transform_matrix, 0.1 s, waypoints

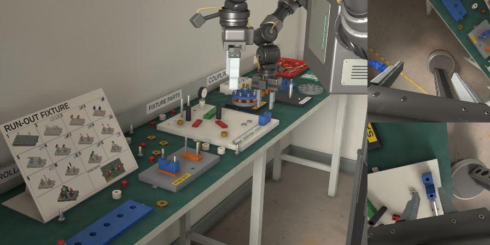R 199 -501 79, 0 0 -100, -85 53 0, 42. L 400 330 442, 0 0 -100, 0 -100 0, 110. Base. Camera 486 1482 781, 2 -93 -37, -100 -2 0
right matrix: -0.525 -0.851 0.001 0.199 -0.851 0.525 0.000 -0.501 -0.001 -0.001 -1.000 0.079; gripper: 0.042
left matrix: 1.000 0.000 0.000 0.400 0.000 -1.000 0.000 0.330 0.000 0.000 -1.000 0.442; gripper: 0.110
base: 0.000 0.000 0.000

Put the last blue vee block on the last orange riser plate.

right matrix: -0.522 -0.853 0.000 0.198 -0.853 0.522 -0.003 -0.500 0.002 -0.001 -1.000 0.068
left matrix: 1.000 -0.001 0.000 0.401 -0.001 -1.000 0.001 0.330 0.000 -0.001 -1.000 0.442
base: 0.000 0.000 -0.001
